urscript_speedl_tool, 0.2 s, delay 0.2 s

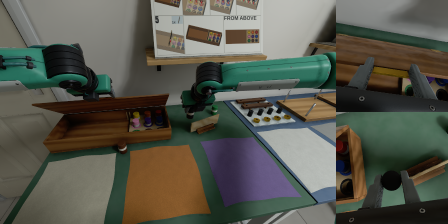R 98 331 471, -8 86 50, 99 0 16, 30. L -239 242 438, -10 71 70, 99 0 15, 60. Base. Head -12 36. Camera 462, 0 59 81, 100 0 0

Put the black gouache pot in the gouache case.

speedl(in_tool([0.000, 0.000, 0.000, 0.00, 0.00, 0.00]), a=5) # right
rq_move(255) # right
speedl(in_tool([0.095, -0.004, 0.026, -0.02, -0.11, -0.04]), a=5) # left
rq_move(123) # left
set_base([0.000, 0.000, 0.00])
set_head([0.00, 0.00])
